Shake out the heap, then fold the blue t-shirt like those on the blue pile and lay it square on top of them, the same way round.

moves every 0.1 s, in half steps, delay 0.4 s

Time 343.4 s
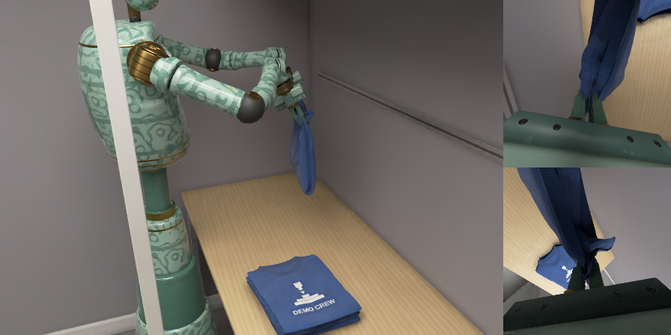C523 R539628646548587490587451491008e494593583 L545628697548588494413548509008e455587735

R498470544497522485500 L536470532495522484500
R497478532497516487500 L525478522496516487500
R499488515 L513486509
R498494504501504498500
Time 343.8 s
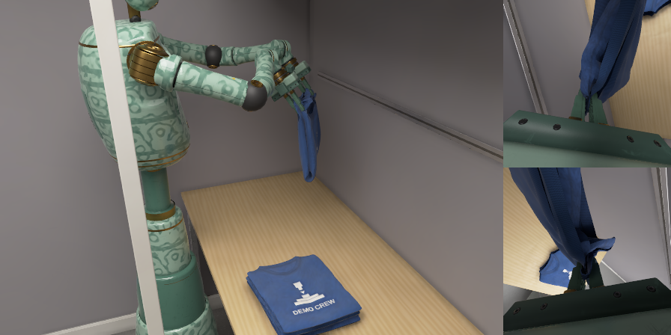C523 R539621657555581479577441477008e495589596 L554621706556581483422558524008e455585737

hold
hold
hold
hold
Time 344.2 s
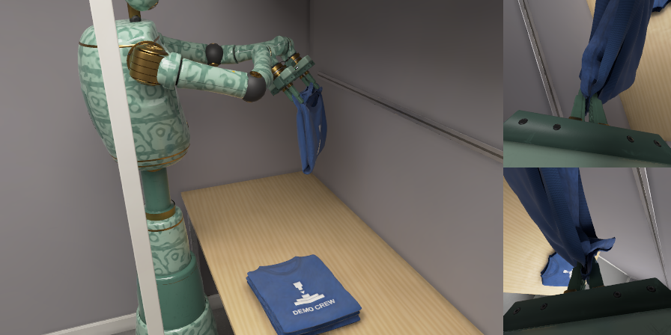C523 R539617662558576472571436471008e495585607 L559617710559577475429564530008e455583737

hold
hold
hold
hold
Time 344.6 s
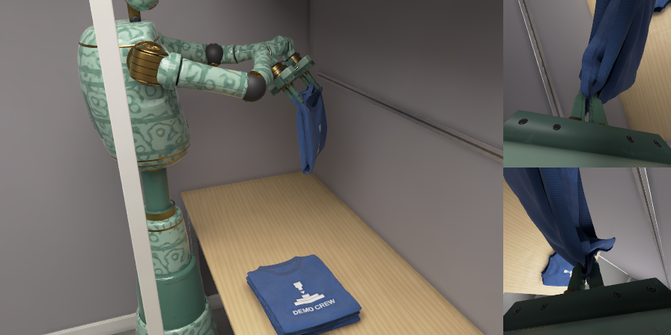C523 R539617662558577472571436470008e495585608 L559617710559577476429564529008e455583737

hold
hold
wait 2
B500499497
B501498489
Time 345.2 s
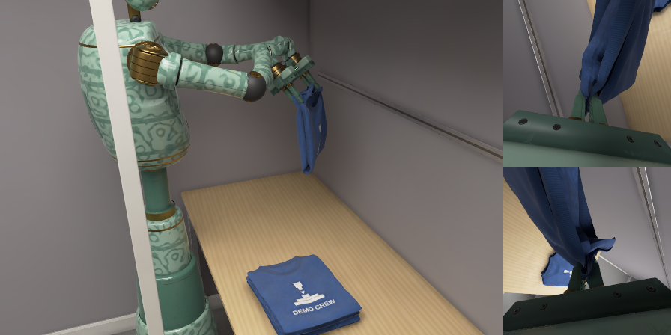C523 R539617662558577472571436470008e495585607 L559617710559577476429564529008e455583737

B502496479
B503493468
R500500496 B504491457
B505489447
B506488439
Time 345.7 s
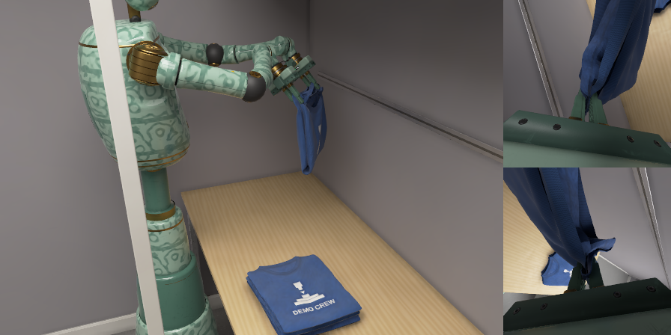C523 R539617660557577471570436469008e495585606 L559617708559577475430564530008e457583736

B506486432
B507485426
B507484422
B507483421
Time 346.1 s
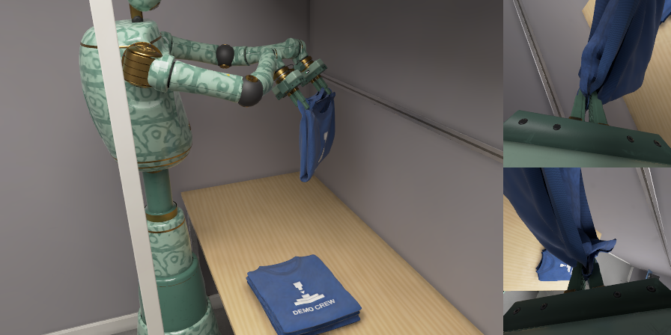C523 R543617636553577463565436459008e490585586 L570617680555577466435564540008e475583721

B507483421
B507484422
B507485425
B506486430
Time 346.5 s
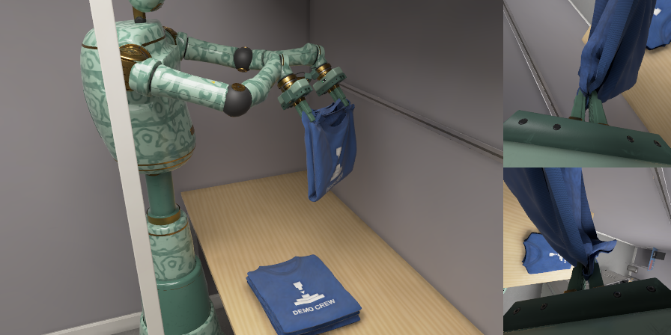C523 R541617599543577452554436446008e478585561 L578617636546577455445564554008e494583696

B506487436
B505488444
B504490454
B504492464
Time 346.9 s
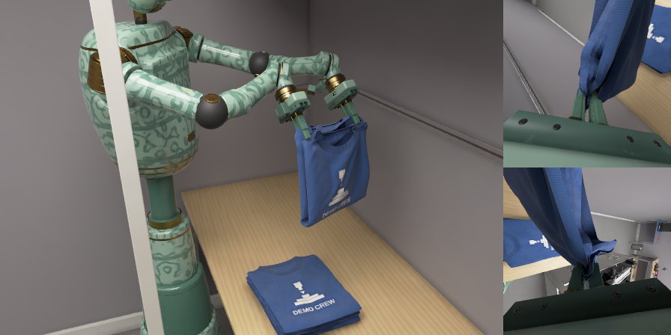C523 R531617562531577444541436435008e462585540 L575617590535577446459564565008e507583669

B503495475
B501498486
hold
hold
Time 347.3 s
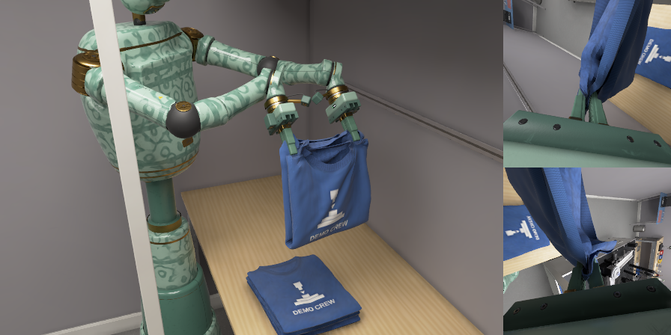C523 R521617541523577440531436430008e451585531 L568617561527577442468564570008e511583653

hold
L498498499500502500500
hold
R498498499
